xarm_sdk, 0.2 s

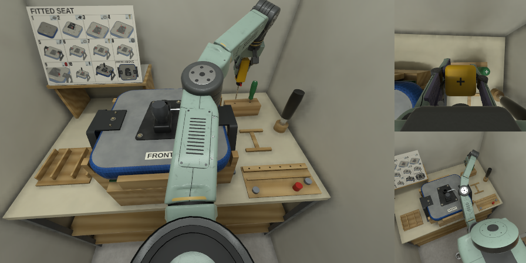R 944 -262 983, 42 1 -91, 2 -100 0, 41. Base. Head -4 47. Camera 236 -6 1329, 68 -5 -73, -7 -100 0
arm.set_servo_cartesian([944.3, -262.1, 983.3, 180.0, -24.6, 1.0])
arm.set_gripper_position(292)
base.move(0.0, 0.0, 0.0)
head.move(-4.0, 47.0)

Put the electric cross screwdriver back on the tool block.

arm.set_servo_cartesian([943.0, -261.3, 982.1, 179.9, -24.6, 1.1])
arm.set_gripper_position(225)
